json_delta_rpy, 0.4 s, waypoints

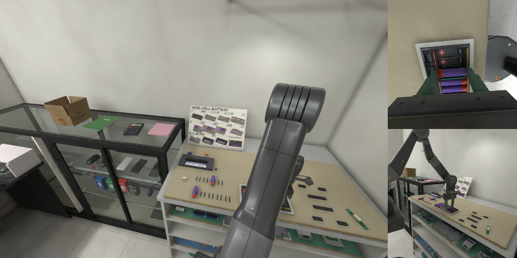R 501 -156 898, 0 0 -100, -98 -17 0, 64. Base. Camera -84 34 1552, 80 33 -50, 38 -93 0

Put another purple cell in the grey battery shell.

{"arm": {"position": {"x": -0.5, "y": -0.2, "z": -1.9}, "rotation": {"roll": -0.1, "pitch": 0.1, "yaw": 0.6}, "grip": 0.72}, "base": {"forward": 0.4, "left": 0.4, "turn_left": 0.1}}
